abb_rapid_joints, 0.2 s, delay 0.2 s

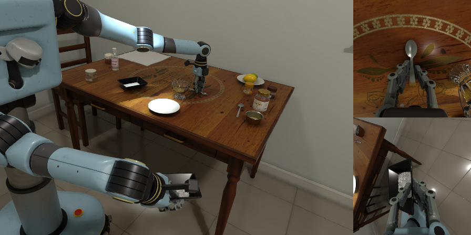R joints 50 -16 51 28 -84 161, 634 59 45, 10 65 -75, 52 -68 -52, 4. L joints 31 63 31 54 -83 -64, 319 804 9, 1 0 -100, -23 -97 0, 11. Torso joints 364. Camera 843 -345 559, -42 75 -50, 85 52 7
T_ROB_R: MoveAbsJ [50.0,-15.5,51.1,28.0,-83.6,160.7], vmax, fine, tool0;
T_ROB_R: g_MoveTo 3.8;
T_ROB_L: MoveAbsJ [30.9,63.4,31.2,54.1,-83.2,-63.5], vmax, fine, tool0;
T_ROB_L: g_MoveTo 11.3;
Set_torso [363.8];

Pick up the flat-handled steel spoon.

T_ROB_R: MoveAbsJ [49.9,-15.5,51.4,28.2,-83.7,160.8], vmax, fine, tool0;
T_ROB_R: g_MoveTo 0.0;
T_ROB_L: MoveAbsJ [28.1,64.9,34.7,57.2,-84.5,-61.4], vmax, fine, tool0;
T_ROB_L: g_MoveTo 9.2;
